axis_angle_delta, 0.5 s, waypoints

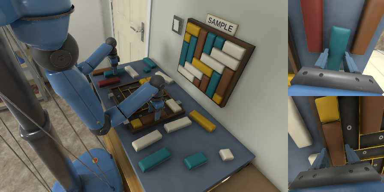R 456 -158 55, 2 1 -100, -1 100 1, 58. L 399 354 50, 2 1 -100, 7 100 2, 48. Base. Camera 99 -677 741, 36 66 -66, 89 -45 4

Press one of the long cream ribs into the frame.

right position: 3.9 -3.5 1.5; rotation: 0.01 -0.50 -0.86 1.1; gripper: 7.0
left position: 1.2 -5.9 4.5; rotation: 0.06 -0.97 0.22 7.7; gripper: 3.8
base: 0.0 0.0 0.0
